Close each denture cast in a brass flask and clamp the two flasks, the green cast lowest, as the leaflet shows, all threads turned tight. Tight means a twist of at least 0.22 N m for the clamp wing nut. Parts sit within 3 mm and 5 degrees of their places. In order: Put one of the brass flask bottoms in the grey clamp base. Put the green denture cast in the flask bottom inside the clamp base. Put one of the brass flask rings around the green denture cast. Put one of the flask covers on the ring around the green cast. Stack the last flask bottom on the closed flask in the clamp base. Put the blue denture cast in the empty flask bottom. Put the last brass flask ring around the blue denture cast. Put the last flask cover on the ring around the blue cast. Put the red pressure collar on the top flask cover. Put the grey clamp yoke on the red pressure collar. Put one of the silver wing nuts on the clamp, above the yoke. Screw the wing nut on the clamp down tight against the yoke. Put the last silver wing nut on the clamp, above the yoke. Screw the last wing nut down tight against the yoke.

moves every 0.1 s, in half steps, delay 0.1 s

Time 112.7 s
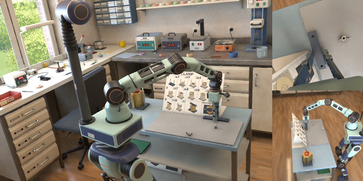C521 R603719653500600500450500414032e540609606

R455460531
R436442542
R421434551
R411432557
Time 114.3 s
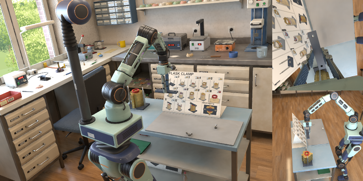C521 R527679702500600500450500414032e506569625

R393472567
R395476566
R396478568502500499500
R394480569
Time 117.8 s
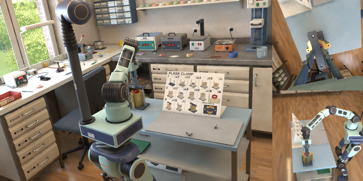C521 R473680744500600500450500413032e479588659

R497510495507500496500
R499510494505500497500
R498510497
R499510498
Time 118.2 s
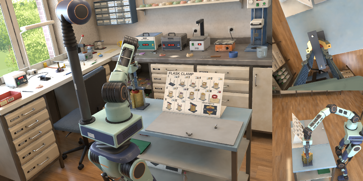C521 R473683744503600505450506413032e479585657

R499512498497500502500
R500508500495500503500
R501504502493500504500
R502504503493498504500
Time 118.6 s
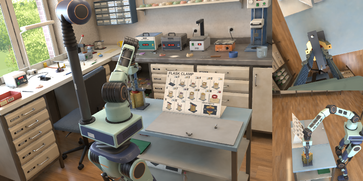C521 R473685744502600503450504413032e480587658

R501504502
R500504500
hold
hold
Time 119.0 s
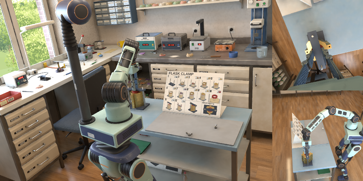C521 R473686744500600501451501413032e480590660

R500506500497500499511
hold
hold
hold
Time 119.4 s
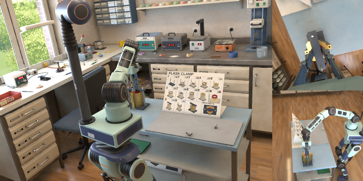C521 R473686744500600500451500413043e480591660

hold
hold
R500486500
R503468498
R514448487
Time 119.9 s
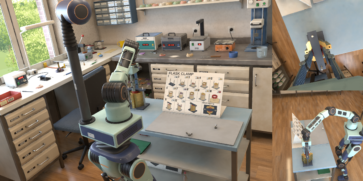C521 R473686744500600500451500413043e479591660

R528440472500500500513e525458467
R553450448
R578468427
R590486412
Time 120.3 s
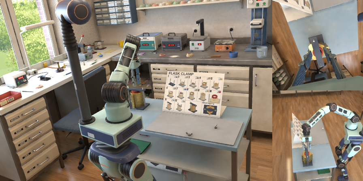C521 R480674738501600500451500413055e484582653

R593498409
R593510409
R594516408498500501500
R593520409
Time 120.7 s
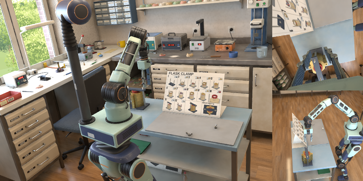C521 R499673719500600501451501413056e494570637

R594522410
R590524412
R590528412
R588528413
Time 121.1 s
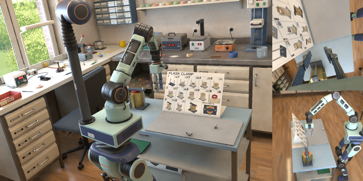C521 R520678699500600500451500413056e502565624

R590530412
R590532412500498500500
R591534410
R588534413e542516452
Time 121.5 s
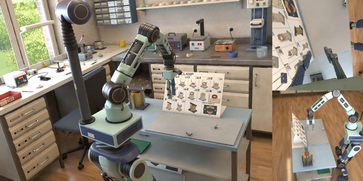C521 R540685680500600500452500412056e510565614

R589534415
R591536414
R588536413
R588536413
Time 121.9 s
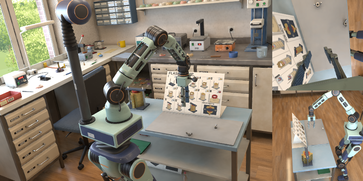C521 R559692661500600500452500412056e519569604

R590538412
R588538416
R586536417
R574532429
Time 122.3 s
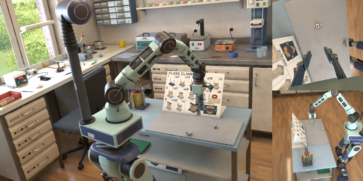C521 R578701642500600500452500412056e528577594

R559526442
R547522454
R539518461
R524510477
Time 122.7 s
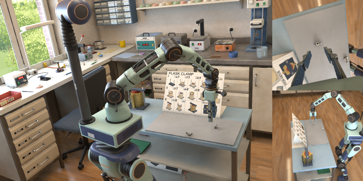C521 R592707629500600500452500412056e534585588

hold
hold
hold
R500500500500498500500
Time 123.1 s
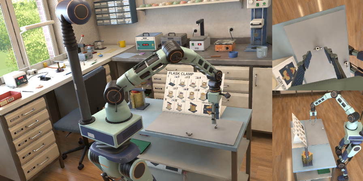C521 R595708626500600500452500412056e535587587

hold
hold
R500510500500506500500
R500520500500510500500
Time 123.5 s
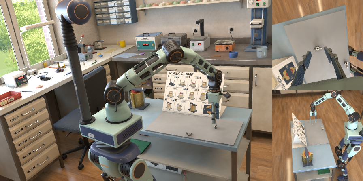C521 R595708626500600500453500412056e535587587

R500532500500510500500
R502538499500506500500
R502536499500504500500
R500526500
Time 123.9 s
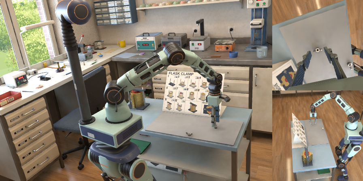C521 R595714626500600500447500415056e537591588

R500514500
hold
hold
hold
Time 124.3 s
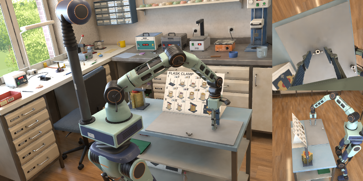C521 R596718626500600500446500416056e538593588

R500500500500500500476
hold
hold
hold
hold
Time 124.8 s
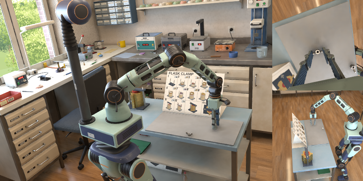C521 R596718626500600500446500416041e538593588

hold
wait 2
R496488505
R486474513
R468458533
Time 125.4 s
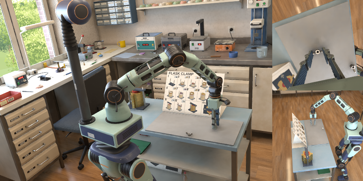C521 R595717626500600500446500416040e537593588

R449450551500498500500
R432448570498496501500
R421450579498496501500
R419454583498496501500
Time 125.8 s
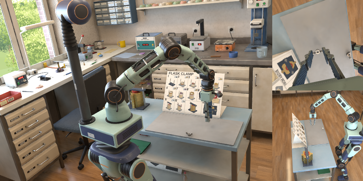C521 R585707636500600500447500415040e531582593

R417456584501496502500
R417460584501496502500
R415462585501494502500e466472534
R414464587500494500500e466476536
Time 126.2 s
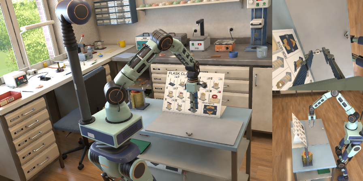C521 R567698654500600500450500413040e522573602

R416464586500496500500
R414464587501496502500
R415466585501494502500
R414466587500494500500
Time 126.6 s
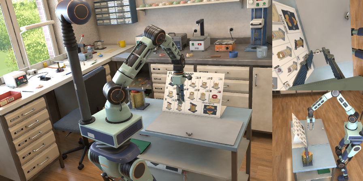C521 R548690673500600500453500412040e514568611

R416468586500496500500
R416470586500496500500
R416468586501496502500
R414470587501494502500
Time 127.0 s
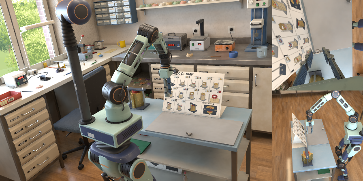C521 R529683692501600500457500410040e506566621

R413470588500494500500
R414472590502496499500
R414472590502496499500
R414476587500494500500
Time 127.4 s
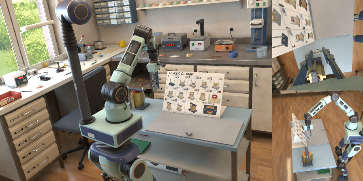C521 R510676712500600500460500408040e499569632

R414478587
R421486579503498501500
R430494571503498501500
R452504549
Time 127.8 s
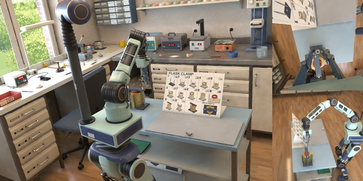C521 R492671730500600500463500407040e490576646

R474512527
R492508510
hold
hold
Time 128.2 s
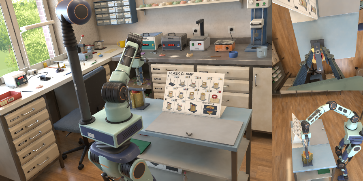C521 R485673737500600500463500407040e486581652

R500500500
hold
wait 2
R506504499
R510508497
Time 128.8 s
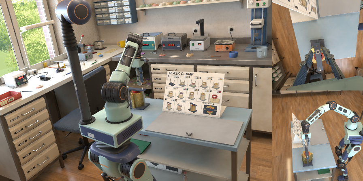C521 R485673737500600500463500407040e486581652

R513510495
R511510496
R508510498500498500500
R502512499
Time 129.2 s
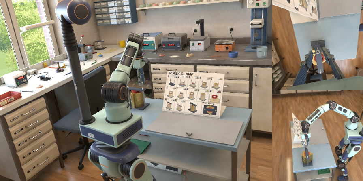C521 R487675736500600500463500407040e488581651

R500512500
R500512500
R500512500
R500510500
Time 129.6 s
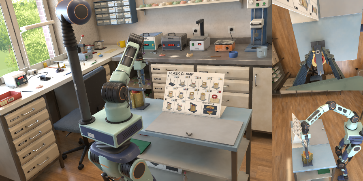C521 R488677736500600500464500407040e488582652

R500508500
hold
hold
hold
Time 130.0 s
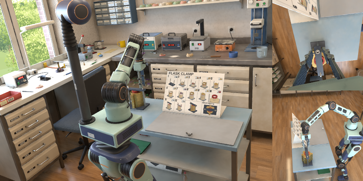C521 R488679736500600500464500407040e488583652

R500504500
R500508500
R500510500
R500508500500506500500
R500504500500534500500
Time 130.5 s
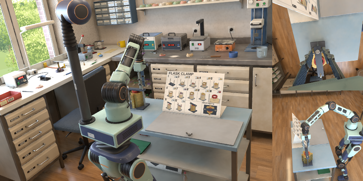C521 R488680736500600500464500407040e489583652

R499504503500564500500
R499504503500578500500e489498504
R499504503500576500514
R499504503500548500500
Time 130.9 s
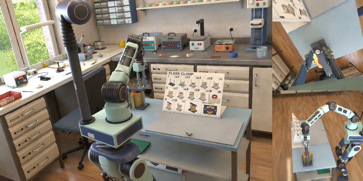C521 R488680736500600500430500428040e487582653

hold
hold
R500498500
R493494511
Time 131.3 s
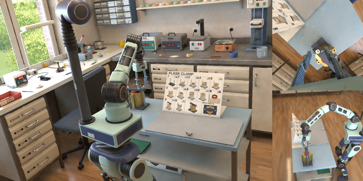C521 R488681736500600500417500444055e485582653

R483490522
R478494527
R481498527
R490500518
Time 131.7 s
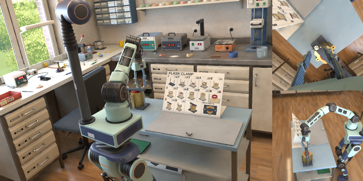C521 R485679740500600500417500444055e483585656

hold
hold
R500500500500502500460
R500500500500502500460
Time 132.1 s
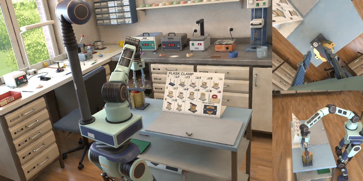C521 R483679742500600500417500444055e482587657

R500500500500500500460
R500500500500498500460
R500500500500500500466
hold
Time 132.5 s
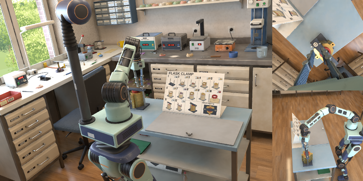C521 R483679742500600500417500444021e482587657

hold
hold
R504500500
R525500504
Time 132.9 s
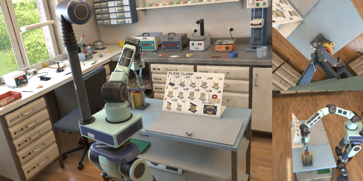C521 R483679742500600500417500445000e482587657

R547502505
R551502489
R544500468
R525498448
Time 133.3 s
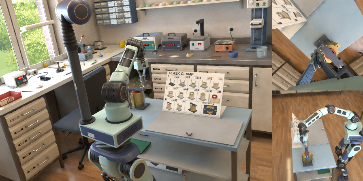C521 R491680742500600500417500445000e485588657

R505500441
R475500450
R455500464
R445500486
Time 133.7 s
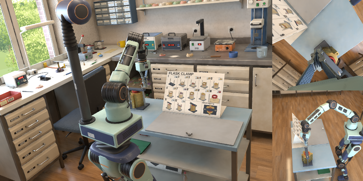C521 R493680732500600501417500445000e488578649

R444498512
R456500535
R472502551
R498500557
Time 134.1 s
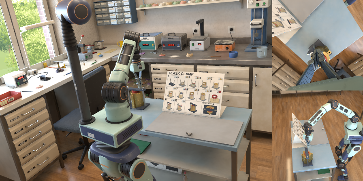C521 R482680732500600500417500445000e483577651

R525502550
R545500536
R557500518
R556502488
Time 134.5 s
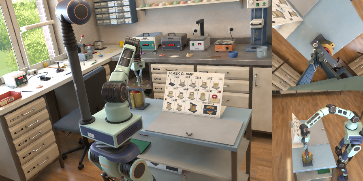C521 R485680743500600499417499445000e482588658

R546500464
R526498450
R503500442
R473500451
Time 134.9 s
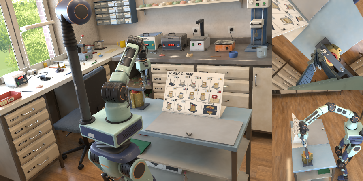C521 R495680737500600500417500445000e487583653

R455500464
R444500487e485486495
R444500512
R457502537
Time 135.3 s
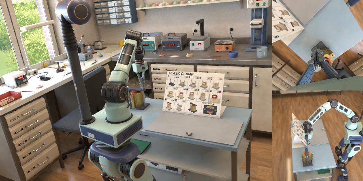C521 R487680729500600500417501445000e486576648

R472502551
R497500558
R523500551
R545500534
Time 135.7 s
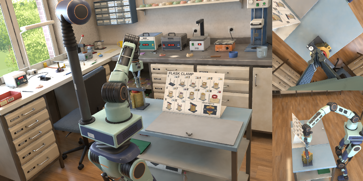C521 R481680739500600499417500445000e482583655

R555502514
R553502487
R542500469
R524498474
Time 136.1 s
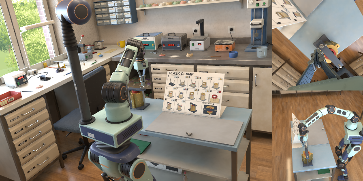C521 R491680742500600500417499445000e485588657

R509500488
hold
hold
hold
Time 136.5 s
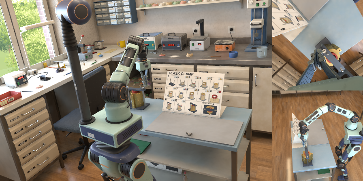C521 R494680739500600500417500445000e487585654

hold
R500500477
R499500454
R481500448
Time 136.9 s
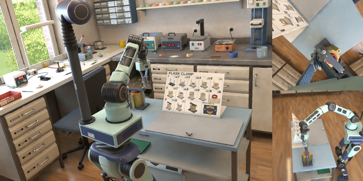C521 R494680736500600500417500445000e488584653

R459500462
R444500487
R444498512
R457500537
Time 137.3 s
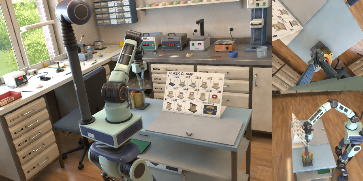C521 R485680730500600500417500445000e486576648

R472502551
R498502557
R525502550
R544500535
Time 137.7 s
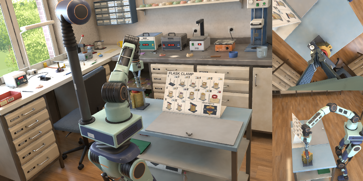C521 R482680740500600499417500445000e482583655

R556500516
R555502486
R545500466
R526498450
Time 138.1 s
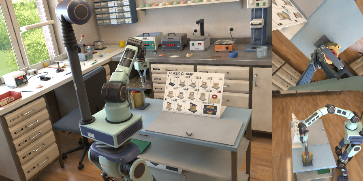C521 R492680741500600500417499445000e485588657

R503500442
R473500451
R455500464
R445500486
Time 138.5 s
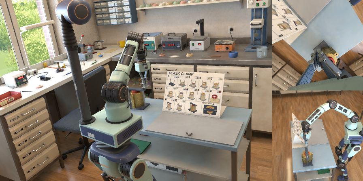C521 R492680731500600500416500445000e488578649

R443500510
R454502536
R472502551
R499500554
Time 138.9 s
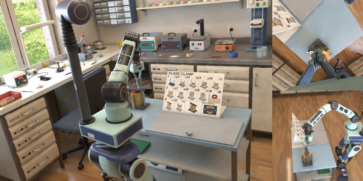C521 R481680734500600500417500445000e483578651

R522500545
R512502532
R491502519502500499540
R485502506502498499540
